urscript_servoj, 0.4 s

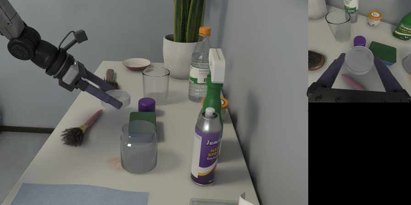R joints -9 -21 80 94 -124 32 -28, 429 -36 66, 71 -32 -63, -42 -91 -1, 75. Camera 61 -607 388, 59 67 -45, 75 -66 1
servoj([-0.1592, -0.3669, 1.3984, 1.6436, -2.1716, 0.5517, -0.4894])
rq_move(14)

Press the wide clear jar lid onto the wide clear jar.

servoj([-0.1395, -0.5312, 1.2750, 1.9429, -1.9741, 0.6258, -0.5440])
rq_move(30)
